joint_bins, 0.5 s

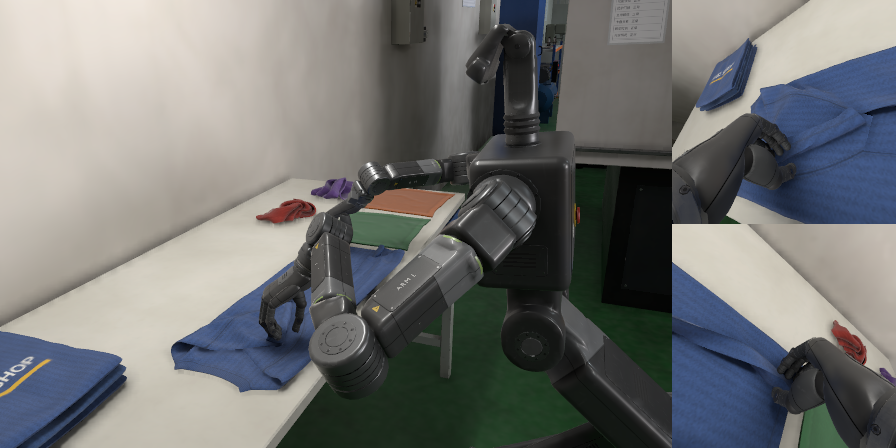R joints 66 55 -68 111 -137 71 -123, 529 -241 828, 1 0 -100, 100 -2 1, 20, tips 15 29 124, 21 65 125, 4 65 125, -13 65 122, -28 67 109. L joints 50 50 -51 127 33 -106 83, 436 240 834, -5 -3 -100, -87 -49 6, 20, tips 15 -29 124, 21 -64 125, 4 -64 125, -12 -65 122, -28 -67 109. Torso joints 229. Base. Camera -68 1110 1405, 38 -86 -33, -92 -40 -3

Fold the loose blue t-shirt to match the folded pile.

127 137 129 146 138 140 133 31 128 128 128 128 127 127 128 128 129 128 128 128 129 127 128 126 128 134 139 147 120 128 53 128 128 128 128 128 128 128 128 128 128 128 128 128 128 128 128 128 128 128
